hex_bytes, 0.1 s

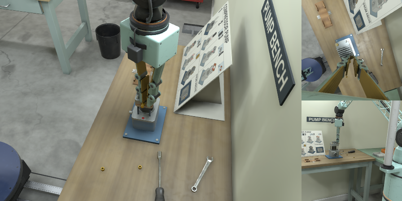R 3 536 509, 0 100 0, 76 0 -65, 15. Base. Camera 725, 2 74 68, 100 -2 0

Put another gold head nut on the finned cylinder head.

7D281D7617FF8007D6E99800800800
